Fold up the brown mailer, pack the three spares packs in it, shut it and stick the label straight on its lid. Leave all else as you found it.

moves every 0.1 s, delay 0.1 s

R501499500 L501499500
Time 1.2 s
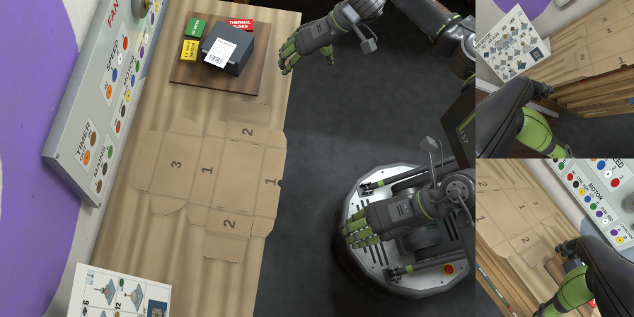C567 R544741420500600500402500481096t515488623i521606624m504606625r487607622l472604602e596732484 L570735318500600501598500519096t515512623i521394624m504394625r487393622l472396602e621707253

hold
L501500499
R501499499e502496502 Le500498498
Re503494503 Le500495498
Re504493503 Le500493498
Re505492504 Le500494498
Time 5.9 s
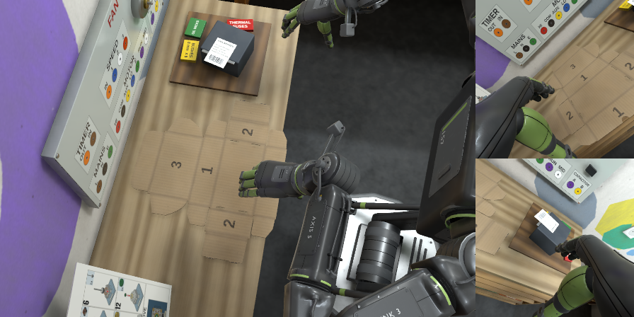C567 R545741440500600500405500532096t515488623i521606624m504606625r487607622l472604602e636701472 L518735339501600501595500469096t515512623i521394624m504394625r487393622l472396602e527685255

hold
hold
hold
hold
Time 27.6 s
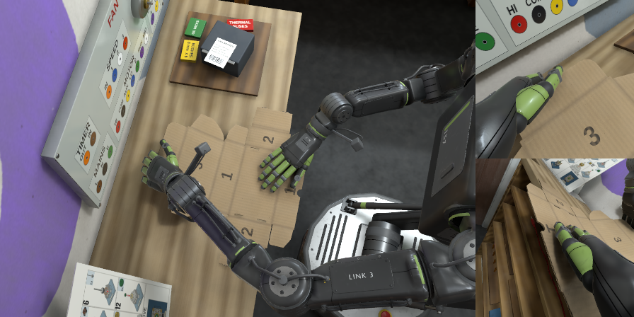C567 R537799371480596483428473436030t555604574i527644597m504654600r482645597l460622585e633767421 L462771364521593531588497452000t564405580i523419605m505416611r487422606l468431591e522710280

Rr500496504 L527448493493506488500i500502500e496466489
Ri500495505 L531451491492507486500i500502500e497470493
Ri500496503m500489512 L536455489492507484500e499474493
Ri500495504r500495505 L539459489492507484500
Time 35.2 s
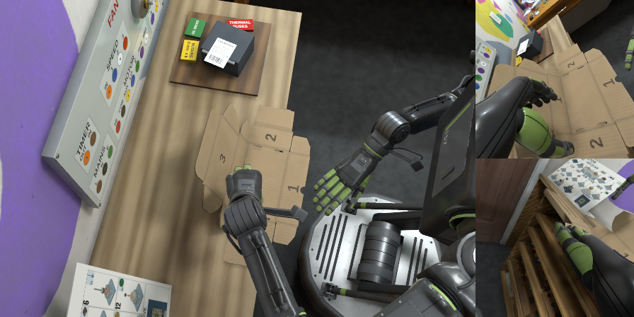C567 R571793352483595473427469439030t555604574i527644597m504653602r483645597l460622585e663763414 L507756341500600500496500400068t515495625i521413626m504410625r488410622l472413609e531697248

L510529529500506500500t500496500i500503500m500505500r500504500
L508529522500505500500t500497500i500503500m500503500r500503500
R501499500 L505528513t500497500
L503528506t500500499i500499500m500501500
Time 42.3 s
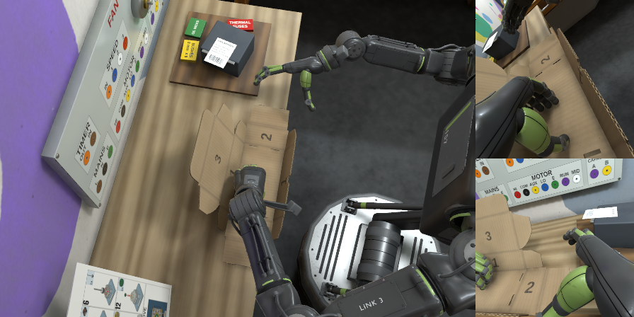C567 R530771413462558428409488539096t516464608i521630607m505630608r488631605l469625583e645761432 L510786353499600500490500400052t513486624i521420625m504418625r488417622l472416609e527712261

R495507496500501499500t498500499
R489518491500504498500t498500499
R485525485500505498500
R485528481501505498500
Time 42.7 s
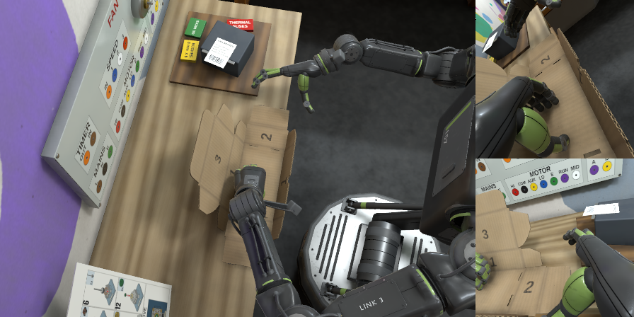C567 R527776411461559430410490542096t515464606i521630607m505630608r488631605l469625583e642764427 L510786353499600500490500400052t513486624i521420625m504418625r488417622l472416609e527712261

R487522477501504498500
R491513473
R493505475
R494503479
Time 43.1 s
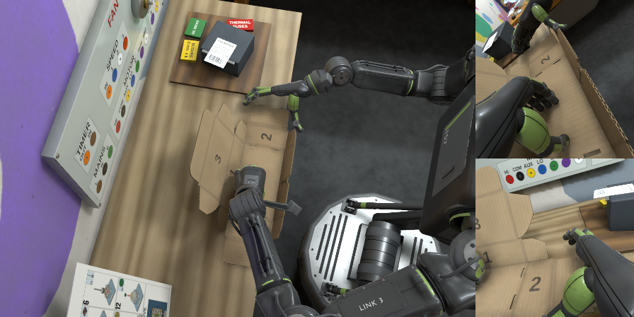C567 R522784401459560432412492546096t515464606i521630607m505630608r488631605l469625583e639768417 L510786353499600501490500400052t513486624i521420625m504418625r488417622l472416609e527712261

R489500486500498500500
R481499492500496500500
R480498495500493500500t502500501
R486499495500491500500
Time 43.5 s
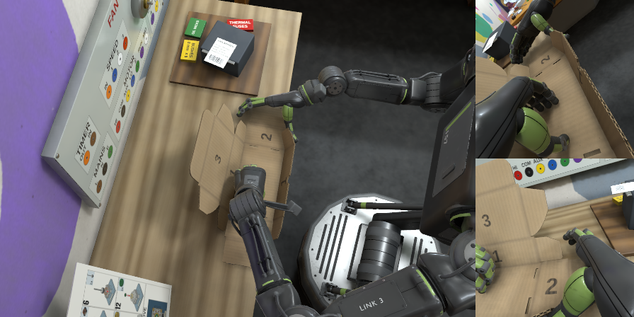C567 R516784395462560430410492542096t515463606i521630607m505630608r488631605l469625583e631768418 L510786353499600501490500400052t513486624i521420625m504418625r488417622l472416609e527712261

R492499493500488500500
R496500491500486499500i500497502m499497502r500497502l501498502
R498500492500488499500t499500500i500488510m499488510r500488510l503490511
R499499495499492499500m500488510r500488510
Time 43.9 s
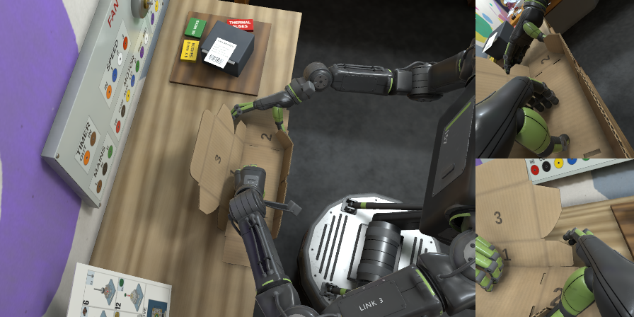C567 R514784392476560424403493525096t516463607i521628608m504628610r488629606l470623585e624765424 L510786353499600501490500400052t513486624i521420625m504418625r488417622l472416609e527712261

R501498498500496500500t500501501i500494505m500495504r500495504l501496504
R503498501t500505503i500504496m500505495
R506498501500501500500t501506504m500506495
R507497502500502500500t500506505i500499500m500500499r500499501l500499501
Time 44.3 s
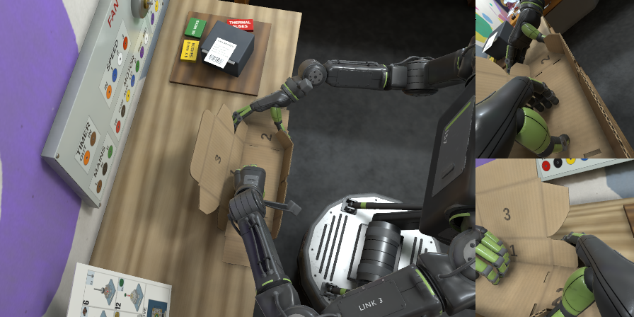C567 R514784391480560423402493520096t515466608i521623613m504623614r488621613l472617592e624764425 L510786353499600501490500401052t513486624i521420625m504418625r488417622l472416609e527712261

R508496503500502501500t500505504r500497502l500498503
R508496503
R508497503500501500500t501502501
R506498502500502500500
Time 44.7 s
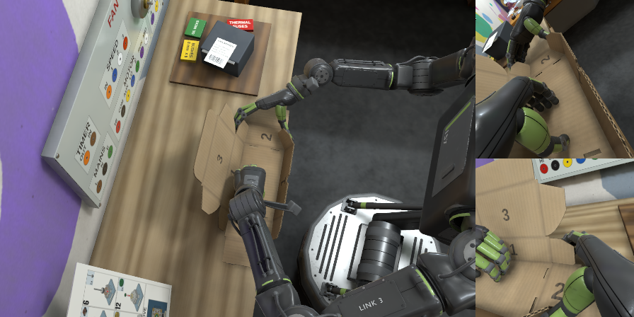C567 R517783393478560423403492522096t514472613i521622613m504622614r488619614l471615594e628764426 L510786353499600501490500400052t513486624i521420625m504418625r488417622l472416609e527712261

R504499501t501502502i500498501m500499501
R503498501t500503502
R502498501t500503502i500497501m500499501
Rt500504502i500497502m500498501r500499501l500499501
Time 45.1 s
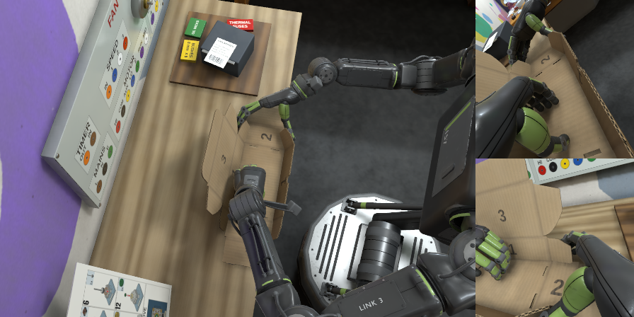C567 R519782393476560424403492523096t515474615i521621614m504621615r488619614l471615594e629764426 L510786353499600501490500400052t513486624i521420625m504418625r488417622l472416609e527712261

R500498500t500504502i500497502
Rt500505503i500496503m500497502r500498501l500498502
R500498499t500506503i500494503m500496502r500497502l500497502
Rt501506502i500494503m500496502r500496502l500497502
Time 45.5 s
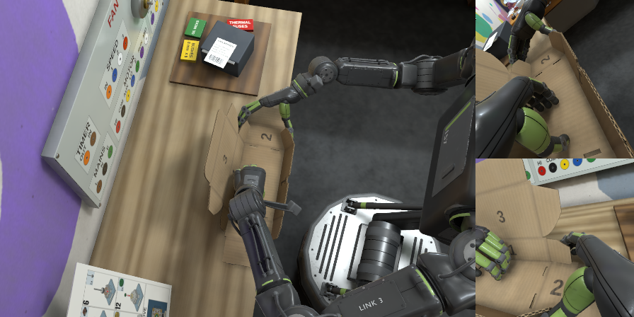C567 R519782394476560424403492523096t515480618i521618616m504618617r488617616l471613596e629764426 L510786353499600501490500401052t513486624i521420625m504418625r488417622l472416609e527712261

Rt501506502i500494503m500497502r500497502l500497502
R501498498m500497502r500497502
Rt500504502i500496503
R500499498t500504501i500496502m500497501r500498502l500498502
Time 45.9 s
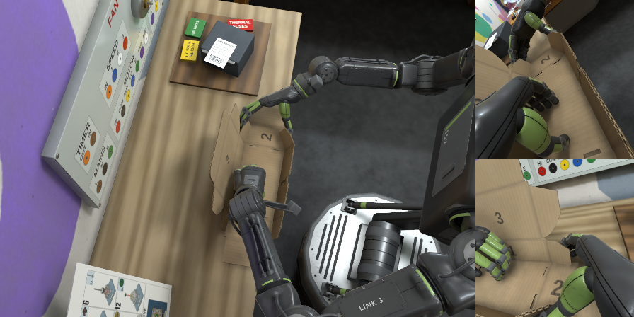C567 R519781393476560424403492524096t514485620i521613619m504614619r488613618l472610598e630764426 L510786353499600501490500401052t513486624i521420625m504418625r488417622l472416609e527712261

R500499498i500495503m500497502r500497502
R500499497t501505501i500495502m500497502r500497502l500497502
Rt501505502i500495502m500497502r500497501l500497502
R500499497i500495502r500498501
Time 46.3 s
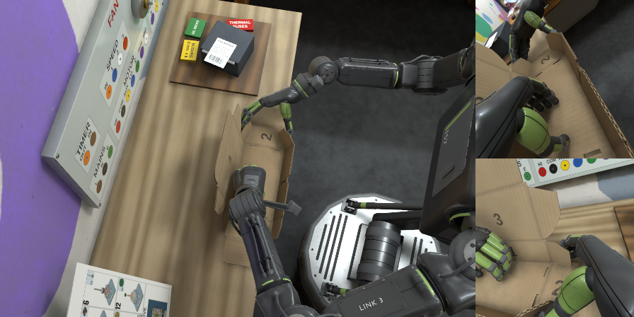C567 R519781393476560424403492524096t514489621i520610621m504610622r488609621l472607601e629765426 L510786353499600501490500400052t513486624i521420625m504418625r488417622l472416609e527712261

Rt501504501m500498501r500498501l500498501
R500499497t501505501i501496502m500498501r500498501
R499499496m500498501l500499501
R499499495t501504501r500498500
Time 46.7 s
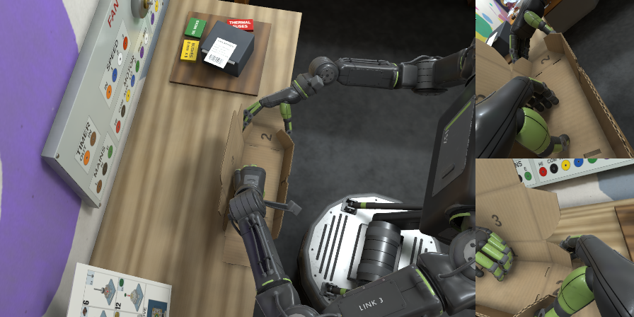C567 R519781392476560424403492524096t514492622i520607622m504607623r488607622l472604602e629765426 L510786353499600501490500400052t513486624i521420625m504418625r488417622l472416609e527712261

R499500495i500497502m500499501l501499501
R500500495m500499501
R500500494t502503502i500496502l500499501
R499500493t501501501r500499500l500499501
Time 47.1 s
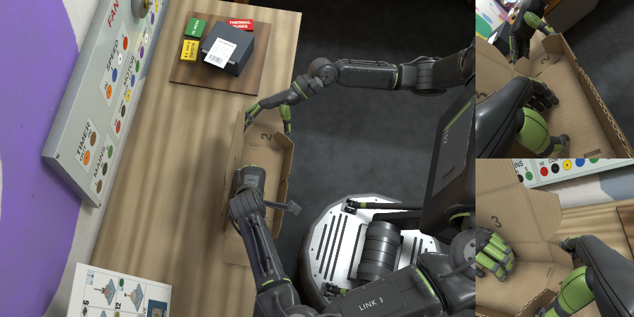C567 R519781391476560424403492523096t514494622i520606623m504606624r488605622l472604603e629765425 L510786353499600501490500400052t513486624i521420625m504419625r488417622l472416609e527712261

R499500490t501504502i501495502m500497501r500497500l500498501
R498499487t501505501i501494502l500498501
R497499479t502506502m500497502r499498500
R496499470t503507502i501493503m500498501r499498500
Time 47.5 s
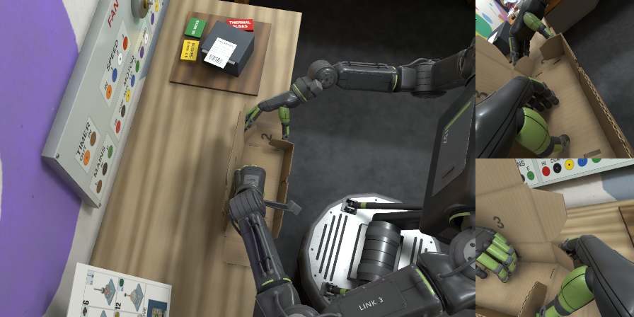C567 R518781389476560424403492524094t512495624i520605624m504603625r488602622l472601604e628766423 L510786353499600500490500401052t513487624i521421625m504419625r488417622l473416609e527712261

R496499468t504511503i501486503m500492500r500493500l500495503
R498499474r500493500
R500500483t501506502
R502500492
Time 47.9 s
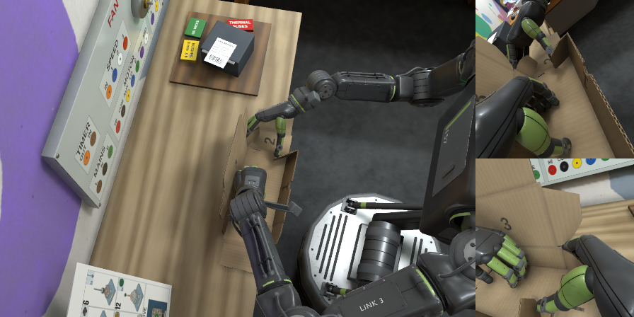C567 R516780381475560424404492525078t515506627i517601624m504597626r487595622l472596606e626768418 L510786352499600500490500401056t514493624i521424625m504419625r488417622l474416609e527712261

R505498508
R507497524
R508495536502498501500t500501500i502492502m500498500r500498500l500498501 L500505499t501495500
R509493542503498501500e507489525 L500499499t501497500i500495500m500498500r500499500
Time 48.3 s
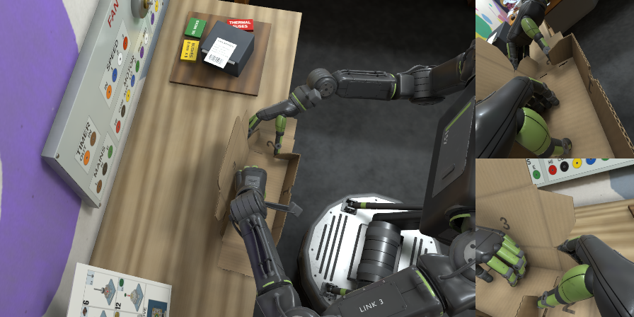C567 R518780386476560424403492524072t515508628i520595626m504595625r487595622l472596607e628765425 L510786352499600500490500401057t514492624i521422625m504418625r488417622l474416609e527712261

R509486542513491502500i500496500 L504496501t501499500i500494500l499498500
R510478539527482505500t500501499 L509494503
R512478530531479508500m500499500r500499500 L516495505r500499500
R509488514518487505500t500491497i501502499m500495500r500495500l501496501 L514497504
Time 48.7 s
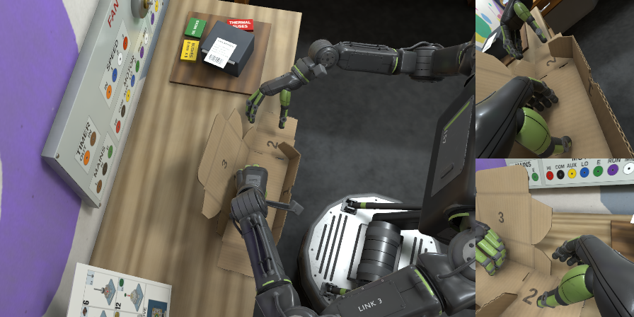C567 R522774404485577439401483503066t515510627i520590627m504594625r487593622l472594608e627756440 L512785353500600500490500401058t515490624i521416625m504417625r488416622l473414609e527711261

Rt500496498i501501499
R501500499t500495498i500500499m500495500
R500500500500500500500t500500499i500497500
R500499500i500499500m500499500
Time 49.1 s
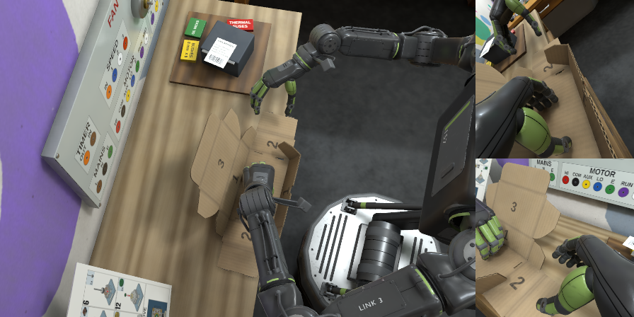C567 R524773406487583445402481494069t515505625i521590626m504588626r487588622l473590609e627755442 L515785354500600500490500400059t515490624i521416625m504417625r488416622l473414609e527711261

Rt500507500i500496500m500498500
R502498500501499501500t500502500i500500499m500499500 L502499500
R505496504508494504500i500499500m500501500l500499501 L511500503
R511494508516488507500t500498500m500501500 L520501506
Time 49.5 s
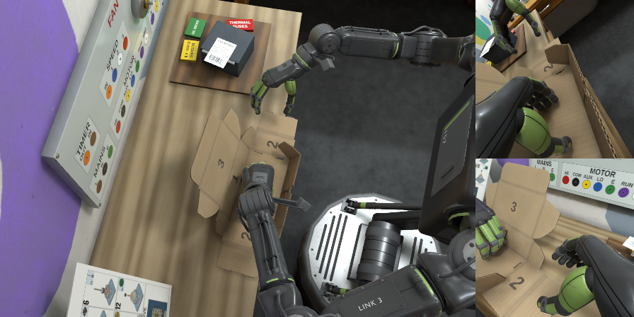C567 R524773407487584447402480492064t515508624i521588625m504586626r487588622l473590609e627754443 L516785354500600500490500400059t515490624i521416625m504417625r488416622l473414609e527711261

R526500507519484510500l499500500 L524501504
R543511504517484511500 L523500500
R559523503515486511500l500501500 L522499498
R570530504513487511500 L519499498
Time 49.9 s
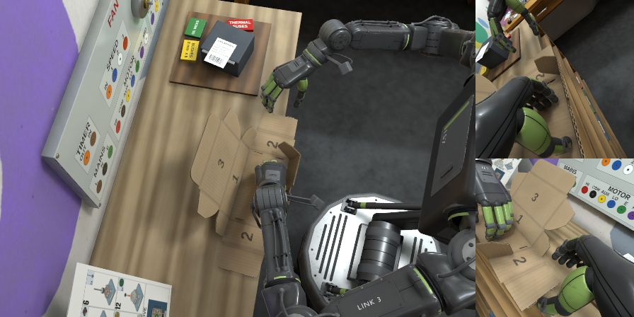C567 R537776410483593467411471465065t515507624i521587626m504587626r487588622l472590609e644748449 L525785355500600500490500401059t515490624i521416625m504417625r488416622l473414609e527712260

R570534506511488510500e568471504 L514499498500499500500
R564535509509489509500e558472499 L509499498t500498500i500501500r500502500l500502500
R547528509506492506500 L501499497t500494500i500503500m500501500
R531519506504495503500 L493499496500499499500t500489500i500505500m500502500
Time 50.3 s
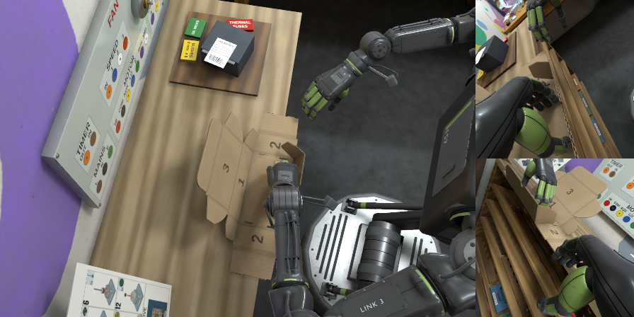C567 R565790414474594478422466447065t515507624i521587626m504587626r487588622l472590609e669737449 L530785355499600500491500400058t515489624i521417625m504417625r488417622l473415609e528713259

R515509503 L479496491500498500500t500500501i500501500m500501500
R505503501501499500500 L467494486500497500500t500504500
L473498488
L487505494e500498499
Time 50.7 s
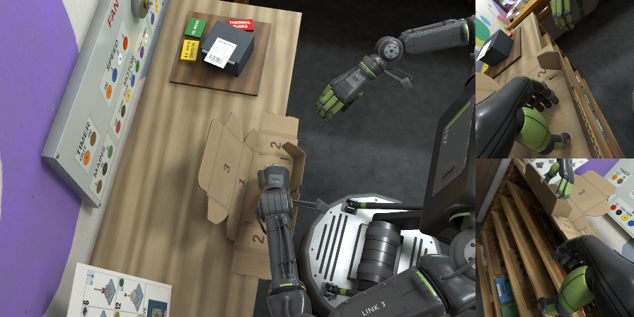C567 R570793415473594480425466444065t515507624i521587626m504587626r487588622l472590609e671736448 L520784351500600500494500400054t515487624i521419625m504418625r488418622l473416609e529711256

R501500499 L498510498
L501512500
L501509500
hold
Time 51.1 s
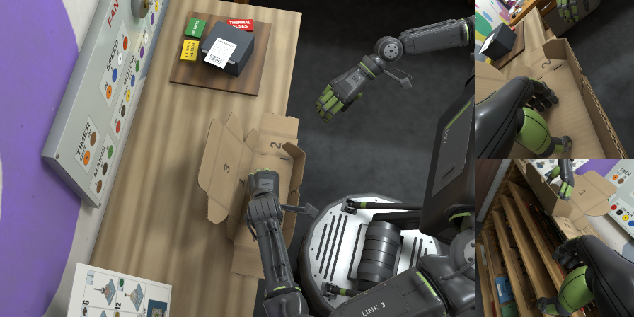C567 R571794415473594480425466443065t515507624i521587626m504587626r487588622l472590609e671736448 L518786351500600500494500400057t515491624i521419625m504419625r488418622l473416609e528711258

L501509497t500497501m500499501
Li500498501
Lt499496501m499499501
hold
Lt499496500
Lt499495500m500499501
R498499499 Li500497500
R497500499
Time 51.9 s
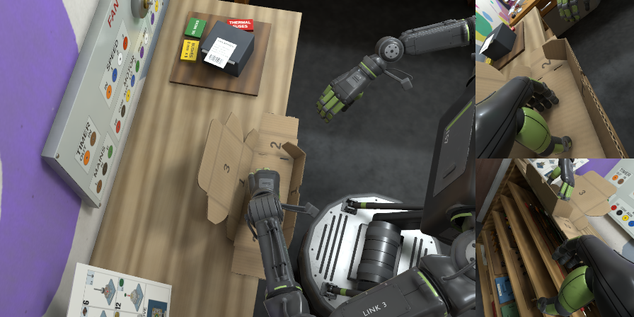C567 R571794415473594480425466443065t515507624i521587626m504587626r487588622l472590609e671736448 L518786351500600500494500400056t515490625i521419626m504418625r488418622l473416609e528711257

Lm500499501
Lt499494500
Lm500498501
hold
Rt500489500i500511500m500511500r500510500l500509496 Lt499494499
Rt501481498i500521497m500517500r500518499l500516492 Lt499493499
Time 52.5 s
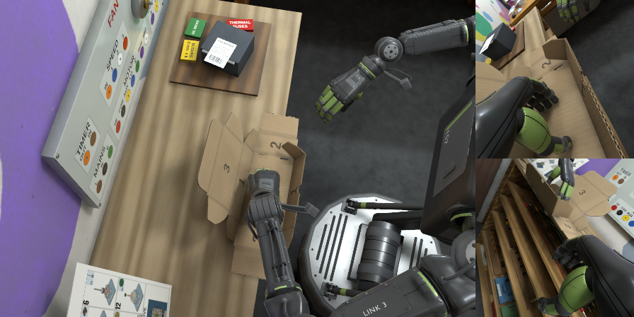C567 R570794415473594480425466443067t515506625i521588626m504588626r487589622l472590609e671736448 L518786350499600500494500400057t515490625i521417626m504418625r488418622l473416609e528711257

Rt500473493i500531489m500530491r500525493l499524485 Li499500500
Rt502473488i500532481m500532483r500529485l497525479 Li500501500
Rt501478486i500520485
Rt498487489l498509491
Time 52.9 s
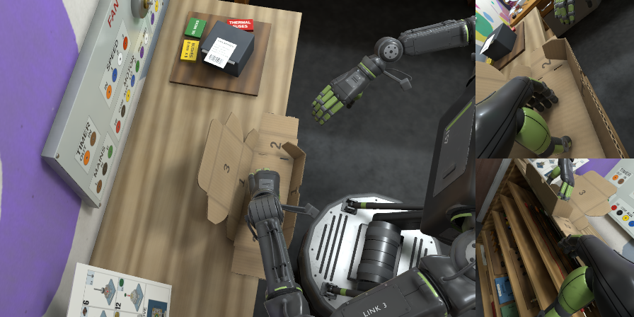C567 R570794415473594480425466443096t516474616i521625612m504624614r487621611l470619590e671736448 L518786350499600501494501400057t515490624i521417625m504418625r488418622l473416609e528711257

Rt499494494m500504497r500506495l500502498 Lt499492500
Rt499497496r500504497l500501500
Rl500501499
R494495498498502498500t500499499 Lt499491500i500502500
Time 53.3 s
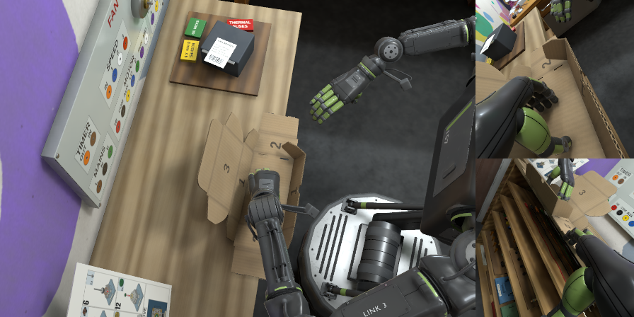C567 R570794415473594480425466443096t515464607i521629607m504630609r487630605l469624584e671736448 L518786350499600500494500400057t515490624i521417625m504418625r488418622l473416609e528711257

R482487494495507495500
R467478490491513490500e476516501
R454472487485519486500e465534489 Li500502500
R446470485481523485500e454541483 Lt499491500
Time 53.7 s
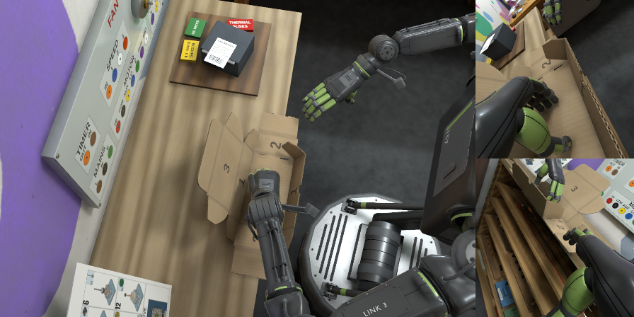C567 R561787412479594473415469457096t515464606i521629607m504631608r487631605l469625583e661743447 L518786350499600500494500400057t515489624i521417625m504418625r488418622l473416609e528711257

R445478486478524485500e451538480 Lt499490500
R447488489475524487500 Li500503500
R450498492472525490500
R455504495471525493500
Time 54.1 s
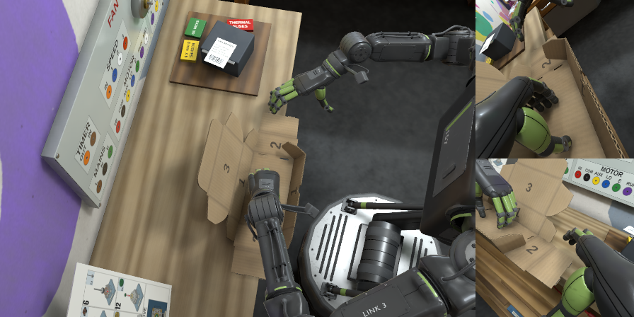C567 R538779405485584448402481499096t515464606i521630607m504631608r487631604l469625583e641758437 L518786350499600500494500400056t515489625i521419625m504418625r488418622l473416609e528711257

R460506494473523496500
R467506490477519499500 Lt498490499m499499501
R477505482486510500500 Li500501500
R485505475495501500500
